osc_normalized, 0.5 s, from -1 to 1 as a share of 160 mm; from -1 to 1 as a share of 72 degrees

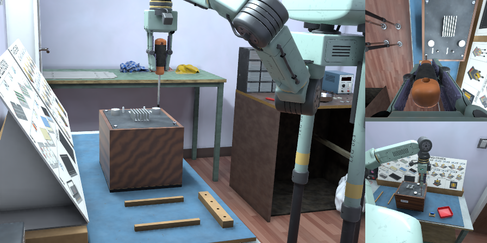R 611 -107 304, 0 0 -100, 100 4 0, 29. Base. Camera 868 1120 441, -25 -94 -24, -97 25 4

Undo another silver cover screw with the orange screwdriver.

[-0.001, 0.000, 0.039, -0.001, 0.000, -0.296, 1.00, 0.000, 0.000, 0.000]
